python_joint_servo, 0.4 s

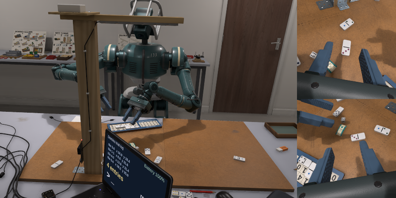R joints 59 65 -59 116 -91 48 -12, 492 -167 165, 44 64 -63, 82 -57 0, 44. L joints 47 15 -52 105 -151 72 27, 534 -43 127, 62 -47 -63, -60 -80 1, 46. Torso joints 305. Base. Camera 1583 71 646, -93 -2 -36, -3 100 3
right.servo_j([1.027, 1.133, -1.022, 2.020, -1.588, 0.831, -0.208])
right.gripper.move(0.044)
left.servo_j([0.823, 0.267, -0.912, 1.838, -2.643, 1.256, 0.471])
left.gripper.move(0.046)
torso.move(0.305)
base.move(0.000, 0.000, 0.000)

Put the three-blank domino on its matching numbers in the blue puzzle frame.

right.servo_j([1.029, 1.157, -1.031, 2.018, -1.840, 0.820, 0.118])
left.servo_j([0.827, 0.110, -0.984, 1.516, -2.733, 1.084, 0.451])
